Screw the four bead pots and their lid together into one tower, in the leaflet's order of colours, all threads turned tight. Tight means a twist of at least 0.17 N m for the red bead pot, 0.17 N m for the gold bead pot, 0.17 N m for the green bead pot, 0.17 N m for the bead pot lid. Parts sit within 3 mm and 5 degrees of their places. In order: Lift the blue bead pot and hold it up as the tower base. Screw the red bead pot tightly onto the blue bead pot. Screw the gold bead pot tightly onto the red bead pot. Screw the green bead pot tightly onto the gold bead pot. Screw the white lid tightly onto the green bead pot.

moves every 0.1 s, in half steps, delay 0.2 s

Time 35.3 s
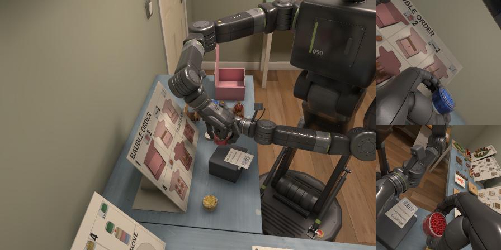C540 R516647415500600499596500473044t515517624i523577625m505575625r490543556l478542551e506597493 L512658465462501592592500538046t515486624i523426626m506426625r490462558l478458551e628660409

R506464587503418499500e495476513
R509472591504416500500e495480518
R509478589504416502500e496460525
R511488590503414504500e497438530
R514494589504416502500e502424530
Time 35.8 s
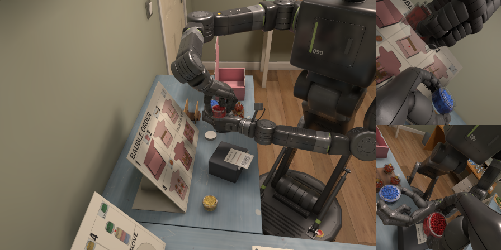C540 R516638437500600499590500544044t515517624i523577625m505575625r490543556l478542551e505590497 L512658465462501592592500538046t515486624i523426626m506426625r490462558l478458551e628660409

R516502590504416502500e505430534
R518510589504418502500e504444539
R516512576502430501500e502468539
R511512556502448501500e500486530
R506508531502472501500e499500515
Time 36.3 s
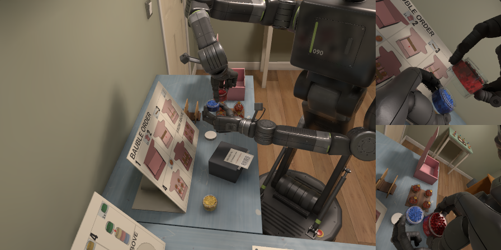C540 R519638459500600499537501593044t515517624i523577625m505575625r490543556l478542551e505574507 L512658465462501592592500538046t515486624i523426626m506426625r490462558l478458551e628660409

R503502511502490501500
hold
hold
R492502502
R478508507
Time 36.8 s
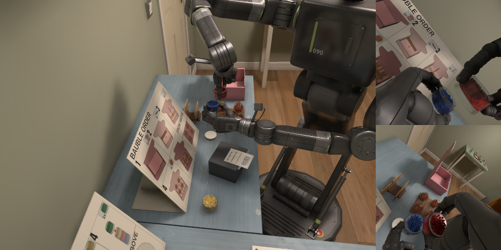C540 R520640465500600500520501598044t515517624i523577625m505575625r490543556l478542551e505573511 L512658465462501592592500538046t515486624i523426626m506426625r490462558l478458551e628660409

R468516510
R468520510
R479524505
R495522502
R503518499
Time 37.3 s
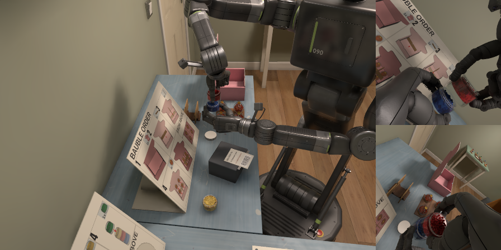C540 R513644467500600500520500598044t515517624i523577625m505575625r490543556l478542551e504575513 L512658466462501592592500538046t515486624i523426626m506426625r490462558l478458551e628660409

R504510500500502500500
R503502499500510500500
R503500499500526500500
R503500499499560502500e500500513
R503500499499590502500
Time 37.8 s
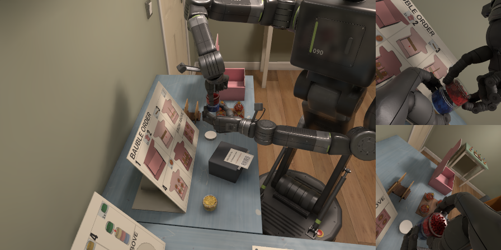C540 R513647467500600500524500597044t515517624i523576625m505575625r490543556l478542551e504578513 L512659465462501592592500538046t515486624i523426626m506426625r490462558l478458551e629660409

R502498501499608502500
R502498501499610502500e499514561
R502500501499612502500
R501500498499612502500e508510579
R500500500499610502500
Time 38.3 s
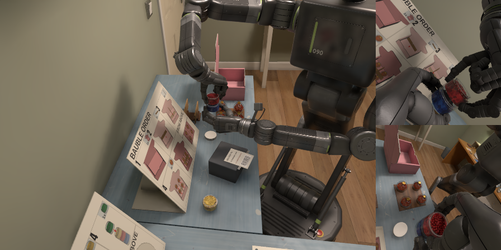C540 R513647467498600500588501548044t515517624i523576625m505575625r490543556l478542551e503579522 L512658465462501592592500538046t514486624i523426626m506425625r490462558l478458551e628660409

R502500501499610502500e520510594
R502498501499612502500
R500500500499612502500
R499500502498612504500e540516596
R501500503498610504500
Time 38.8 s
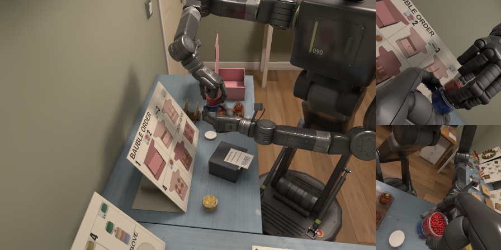C540 R512647467499600502589502454044t515517624i523577625m505576625r490543556l478542551e507582543 L512658466462501592592500538046t514486624i523426626m506425625r490462558l478458551e628660409

R502500501498602504500
R502500501499594502500
R502500501501588503500
R502500501501586503500
R502500501501584503500
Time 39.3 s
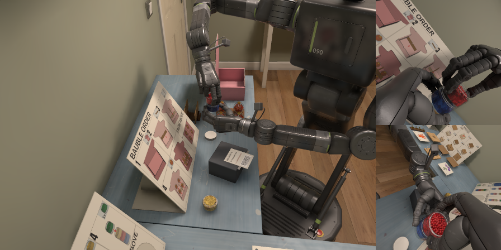C540 R512648467500600502519502402044t515517624i523577625m505575625r490543556l478542551e516587563 L512658466462501592592500538046t514486624i523425626m506425625r490462558l478458551e628660409

R502500501501584503500
R503500499501584503500
R503500499501586503500
R503500499501594503500
R503500499501600503500
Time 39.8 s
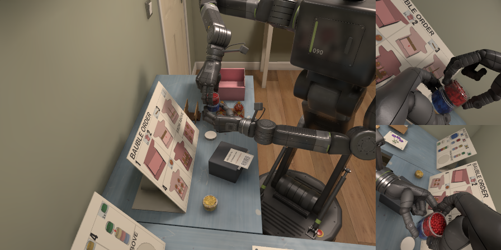C540 R512648467501600502447502415044t515517624i523576625m505575625r490543556l478542551e517588565 L513658466462501592592500538046t514486624i523426626m506426625r490462558l478458551e628660409

R503500499502606501500
R503500499502606501500e455468376
R504500500504600502500
R504500500504588502500
R504500500504564502500
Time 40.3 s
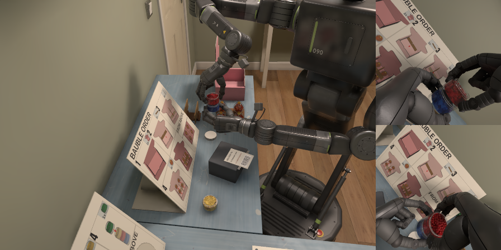C540 R512648467502600500401502488044t515517624i523576625m505575625r490543556l478542551e507582544 L512659465462501592592500538046t514486624i523426626m506426625r490462558l478458551e629660409

R504500500502544501500
R504498502502522501500
hold
hold
hold
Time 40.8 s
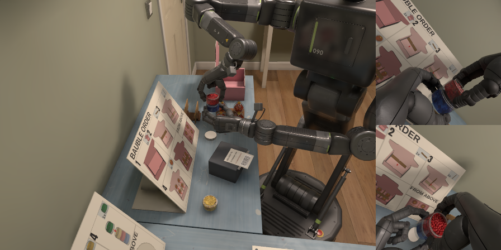C540 R512648467501600500405501530044t515517624i523576625m505575625r490543556l478542551e504581528 L512658465462501592592500538046t514486624i523426626m506426625r490462558l478458551e628660409

R504500500t502525495i498487498m501488497
Rt500508499i499496499m500496499
Rt500499500i500501500m500501500
Rt500499500i500501500
Rt500499500i500502500m500502500
Rt500499500i500502500m500502500
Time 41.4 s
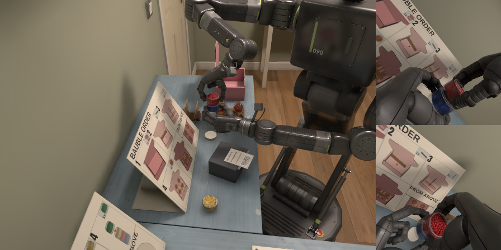C540 R513648467501600501405501530048t515515624i523578625m506577625r490543556l478542551e504581527 L512658465462501592592500538046t514486624i523426626m506426625r490462558l478458551e628660409

Rt500494500i500506500m500506500r500499501l500499501
Rt500493500i500507500m500507500r500499502l500498504
Rt500496500i500504500r500498506l500499503
Rr500499504l501498504
R503496499500496500500m501500500l501498503
R503496499500478500500r500498503l501499503e504492522
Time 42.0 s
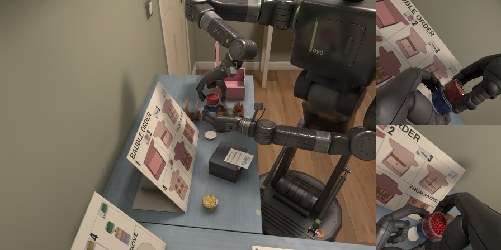C540 R513648467501600501405501530062t515508624i523585625m506584625r490542559l478540554e503581527 L512658465462501592592500538046t514486624i523426626m506426625r490462558l478458551e628660409

R501496498500452500500t500501500r500498503
R503498499500420500500r500499503
R503496499499398502500l500500501e528516617
R502496501497388501500l500500501
R503496499497390501500r500501501
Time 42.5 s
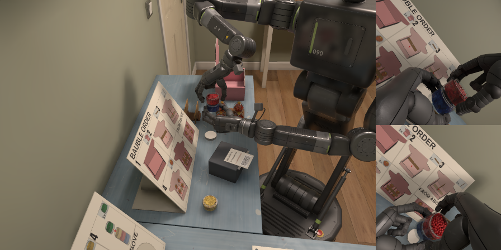C540 R512648467502600502400502499061t515509624i523585625m507584625r490539564l479539558e505581536 L512658465462501592592500538046t514486624i523426626m506426625r490462558l478458551e628660409

R503496499498398499500r500501501
R504496497500406500500
R504496497498412499500r500500501
R502498496498414499500
R501498498498416499500
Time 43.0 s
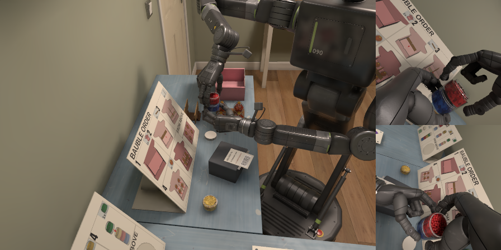C540 R513648467500600502440502420061t515509624i523585625m507584625r490540565l478539559e516588563 L513658466462501592592500538046t514486624i523426626m506426625r490462558l478458551e628660409

R500498500498418499500
R500498500498416499500e492488485
R501498498500416500500
R504496497500410500500e471492457
R505500498501400498500
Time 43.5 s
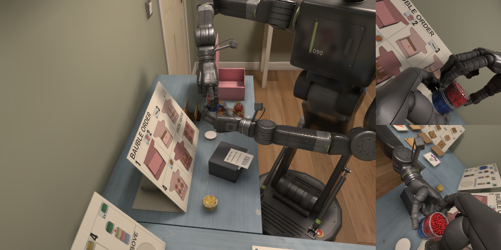C540 R512648467500600501509501400061t515509624i523585625m507584625r490540566l478539559e518589566 L513658466462501592592500538046t514486624i523426626m506426625r490462558l478458551e628660409

R504498500499390497500
R503496499499382497500
R504498497501380498500
R504498497500382500500
R504498500500380500500e474494400
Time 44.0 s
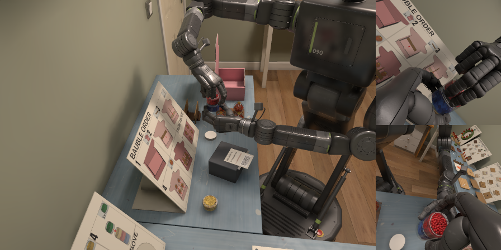C540 R512648467500600501584501445061t515509624i523585625m507584625r490540566l478539559e509587550 L512658466462501592592500538046t514486624i523426626m506426625r490462558l478458551e628660409

R504498502500382500500e483478405
R504498502502382501500
R502498501502382501500e495486425
R502498501502386501500
R502498501502396501500e501484451
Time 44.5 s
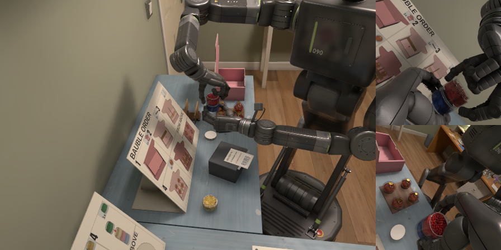C540 R513648467500600500589500545061t515509624i523585625m507584625r490540566l478539559e503584525 L512658465462501592592500538046t514486624i523426626m506426625r490462558l478458551e629660409

R502496501500414500500e504468466
R502496501500438500500
R502498501500462500500
R503500499502482501500
R503498499
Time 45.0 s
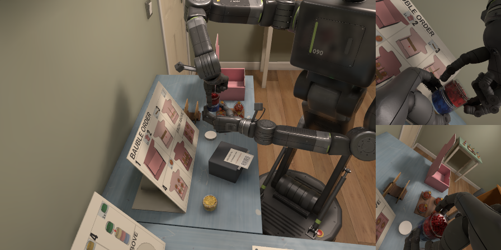C540 R512648467500600501528499596061t515509624i523585625m507584625r490540566l478539559e503579514 L512658465462501592592500538046t514486624i523426626m506426625r490462558l478458551e628660409

R503498499500500500500
hold
hold
Rt500504500i500495500m500496500
Rt500505500m500495500
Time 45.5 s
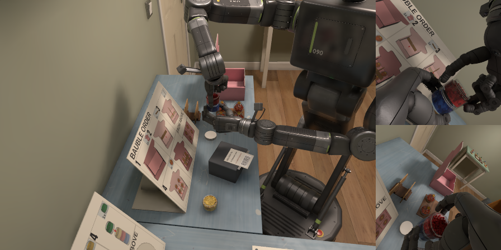C540 R512648467500600501520499598061t515509624i523585625m507584625r490540566l478539559e503580513 L512658465462501592592500538046t514486624i523426626m506426625r490462558l478458551e628660409

Rt500505500i500495500m500495500
Rt500504500i500495500m500495500
Rt500504500i500495500m500495500
Rt500499500i500495500m499500500
Rt501503500i500499500m500499500
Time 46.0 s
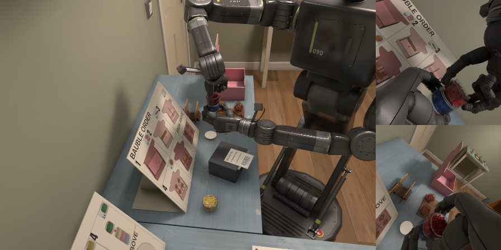C540 R512648467500600501520499598049t515514624i523578625m507578625r490540566l478539559e503580513 L512658465462501592592500538046t514486624i523426626m506426625r490462558l478458551e628660409

Rt501516498i500494499m500493498r500501498l501501499
Rt502528494i499489498m500487497r500500497l501501497
Rt502532492i499485497m499485496r500500497
R504496500500508500500r500500497l501500497
R504496500500528500500t503531491i498483496m500483495r500500497
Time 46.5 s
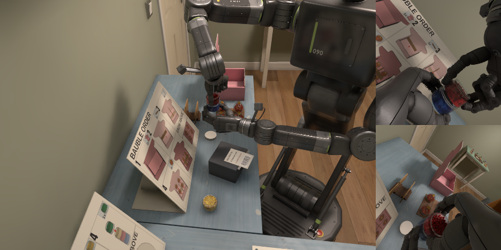C540 R512648467500600501520499598045t515517624i524576625m506577625r490540564l479539557e503580513 L512658465462501592592500538046t514486624i523426626m506426625r490462558l478458551e628660409

R504498502500554500500r500500497l500500498e499504515
R504498502499582502500r500500497l500500498
R503498499499600502500e499506540
R503498499499610502500t503532492i498484497r500501497l500501498
R503498499499610502500e503510567
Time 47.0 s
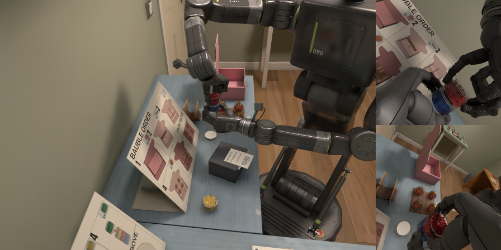C540 R513648467500600501560500580044t515517624i524575625m506576625r490540560l479540554e503581516 L512658465462501592592500538046t514486624i523426626m506426625r490462558l478458551e628660409

R504498500500610500500
R504496500500610500500r499501499l500501499e513506586
R503498499499610502500
R503498499501610503500
R503498499501610503500t504532491r500501499e533508599
